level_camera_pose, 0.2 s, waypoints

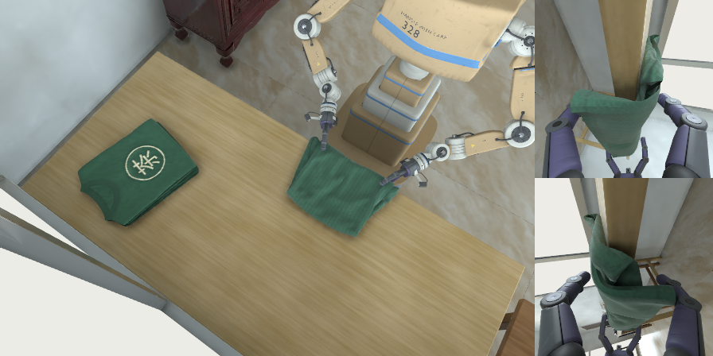R 219 1353 691, -13 22 -97, 13 97 20, 98, tips 0 -58 147, 0 57 148. L 420 1353 552, -85 22 -47, -14 -97 -20, 97, tips 0 57 147, 0 -57 147. Base. Camera 2117, 1 92 39, 100 -1 0
R555838423487522403513597520098t500500500i500500500 L605838388415522453486403480097t500500500i500500500 B500500500

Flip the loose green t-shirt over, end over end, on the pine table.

R556836425487522403513597521097t500500499i500498499 L606836390415522453486403480095t500501499i500503499
